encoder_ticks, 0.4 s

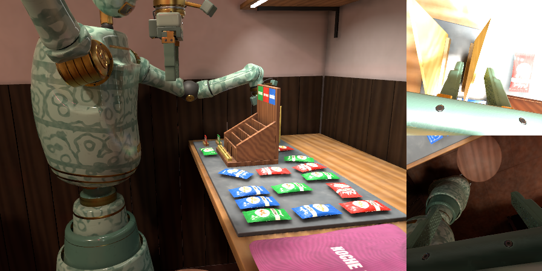R joints 24 135 1 129 164 -92 56, 305 -345 1155, 0 0 -100, 0 -100 0, 110. L joints 66 30 -32 65 74 -109 53, 669 355 931, 34 4 -94, 12 -99 1, 34. Torso joints 305. Base. Camera 359 -1066 1179, 1 98 -22, 100 -2 -2
2320,3586,2061,3520,3912,996,2680,110,2798,2391,1686,2783,2893,810,2651,34,305,0,0,2048

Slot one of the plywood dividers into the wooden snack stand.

2320,3586,2061,3520,3912,996,2680,110,2794,2392,1686,2783,2889,816,2648,34,305,0,0,2048
